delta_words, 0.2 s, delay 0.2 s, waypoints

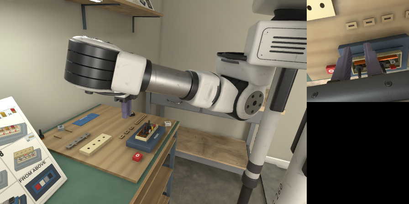R -99 323 688, 1 100 0, 35 0 94, 22. Base. Camera 450, 2 36 93, 100 -5 0

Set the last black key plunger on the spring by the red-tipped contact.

R left 102 down 7 near 10 cw 2 B500500500
